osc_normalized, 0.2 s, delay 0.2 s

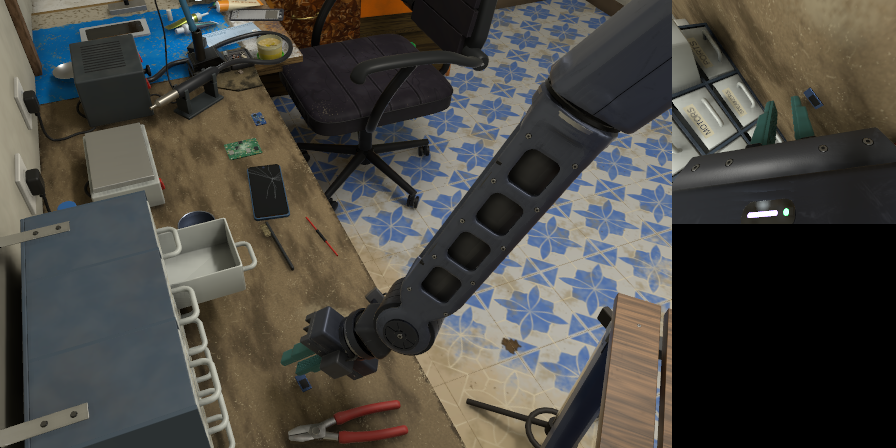R 10 706 47, -17 69 -71, 17 -69 -71, 20. Camera -407 466 826, 65 28 -71, 40 -92 1

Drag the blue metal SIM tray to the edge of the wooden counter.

[0.001, 0.002, -0.040, 0.000, 0.000, 0.000, 0.63]
